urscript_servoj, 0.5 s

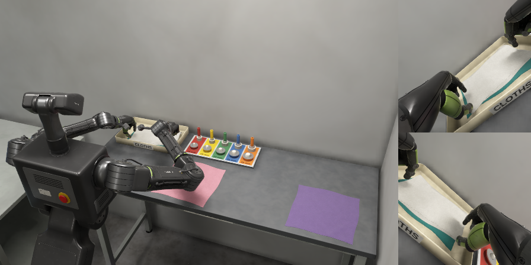R joints 54 31 -56 98 25 -68 46, 607 -114 48, 25 4 -97, 96 15 25, 17, tips 15 25 124, 15 70 125, 6 44 72, -10 40 65, -22 39 59. L joints 57 30 -62 100 22 -71 56, 593 90 49, 26 -4 -96, -96 11 -26, 17, tips 15 -24 124, 15 -69 125, 7 -43 72, -10 -40 65, -22 -40 59. Torso joints 390. Base. Camera -786 -870 1172, 76 32 -57, 36 -93 -5
servoj([0.9429, 0.5425, -0.9711, 1.7027, 0.4278, -1.1876, 0.8059]) # right
rq_move(209) # right
set_thumb([0.015, 0.025, 0.124]) # right
set_index([0.015, 0.070, 0.125]) # right
set_middle([0.006, 0.044, 0.072]) # right
set_ring([-0.010, 0.040, 0.065]) # right
set_little([-0.022, 0.039, 0.059]) # right
servoj([0.9986, 0.5274, -1.0880, 1.7525, 0.3754, -1.2430, 0.9707]) # left
rq_move(211) # left
set_thumb([0.015, -0.024, 0.124]) # left
set_index([0.015, -0.069, 0.125]) # left
set_middle([0.007, -0.043, 0.072]) # left
set_ring([-0.010, -0.040, 0.065]) # left
set_little([-0.022, -0.040, 0.059]) # left
set_torso([0.390])
set_base([0.000, 0.000, 0.0000])

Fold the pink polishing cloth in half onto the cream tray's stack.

servoj([1.0002, 0.5520, -0.9456, 1.7897, 0.5674, -1.3888, 0.7908]) # right
rq_move(211) # right
set_thumb([0.015, 0.024, 0.124]) # right
set_index([0.015, 0.069, 0.125]) # right
set_middle([0.006, 0.044, 0.075]) # right
set_little([-0.021, 0.040, 0.059]) # right
servoj([1.0599, 0.5320, -1.0574, 1.8135, 0.5422, -1.4009, 0.9349]) # left
rq_move(210) # left
set_middle([0.007, -0.044, 0.074]) # left
set_ring([-0.010, -0.040, 0.066]) # left
set_little([-0.021, -0.040, 0.059]) # left
